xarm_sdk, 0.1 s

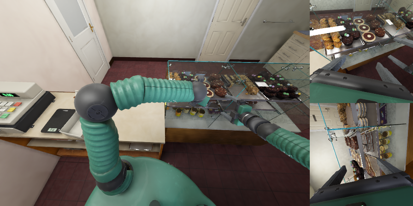R 650 -215 1185, 78 41 -47, -42 -22 -88, 110. L 558 -29 1239, 60 -12 -79, -20 -98 0, 110. Base. Head 25 52. Camera 102 30 1711, 56 26 -79, 42 -91 0
right.set_servo_cartesian([649.8, -215.4, 1185.3, -118.1, 0.0, -62.3])
right.set_gripper_position(850)
left.set_servo_cartesian([558.5, -28.6, 1239.2, 179.9, -38.1, -11.3])
left.set_gripper_position(850)
base.move(0.0, 0.0, 0.0)
head.move(24.5, 51.7)

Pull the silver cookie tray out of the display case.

right.set_servo_cartesian([655.2, -215.8, 1181.5, -118.2, 0.1, -62.8])
right.set_gripper_position(541)
left.set_servo_cartesian([558.5, -28.8, 1239.2, 179.9, -38.1, -11.3])
base.move(-0.1, 0.0, 0.0)
head.move(24.4, 51.5)
